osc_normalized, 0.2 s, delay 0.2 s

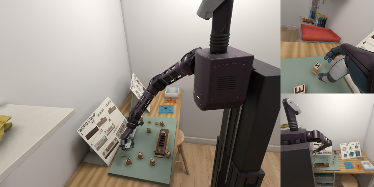R 480 -103 110, -13 43 -89, 81 57 16, 40, tips 13 13 105, 20 65 106, 5 65 105, -9 34 56, -18 33 50. Base. Camera 324 617 835, 6 -89 -45, -99 -1 -11

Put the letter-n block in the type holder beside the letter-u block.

[0.022, 0.017, -0.041, 0.020, 0.014, -0.061, 0.02, 0.000, 0.000, 0.000, 0.000, 0.000, 0.000, 0.000, 0.000, 0.000, 0.000, 0.000, 0.000, 0.000, 0.000, 0.000, 0.000, 0.000, 0.000]
